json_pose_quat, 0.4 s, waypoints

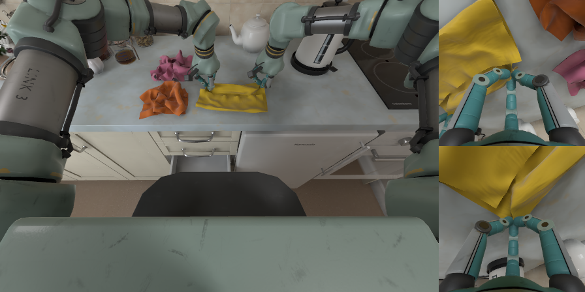R 627 -172 951, 22 0 -98, 96 17 21, 1, tips 0 -5 145, 8 7 142, -5 7 146. L 632 43 944, 19 0 -98, 13 99 2, 3, tips 0 7 147, 9 -6 146, -8 -6 147. Base. Head 0 60. Camera 94 -1 1384, 50 0 -87, 0 -100 0
{"right": {"position": [0.627, -0.172, 0.951], "rotation": [0.084, 0.641, 0.760, 0.070], "gripper": 0.001, "thumb": [0.000, -0.005, 0.145], "index": [0.008, 0.007, 0.142], "middle": [-0.005, 0.007, 0.146]}, "left": {"position": [0.632, 0.043, 0.944], "rotation": [0.097, 0.067, 0.993, 0.005], "gripper": 0.003, "thumb": [0.000, 0.007, 0.147], "index": [0.009, -0.006, 0.146], "middle": [-0.008, -0.006, 0.147]}, "base": [0.000, 0.000, 0.000], "head": [-0.002, 1.046]}

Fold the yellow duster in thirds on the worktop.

{"right": {"position": [0.610, -0.172, 0.963], "rotation": [0.150, 0.651, 0.732, 0.133], "gripper": 0.039, "thumb": [0.000, 0.025, 0.121], "index": [-0.021, -0.012, 0.115], "middle": [0.030, -0.017, 0.107]}, "left": {"position": [0.617, 0.045, 0.952], "rotation": [0.191, 0.079, 0.978, 0.014], "gripper": 0.046, "thumb": [0.000, -0.027, 0.120], "index": [-0.028, 0.017, 0.108], "middle": [0.029, 0.017, 0.107]}}
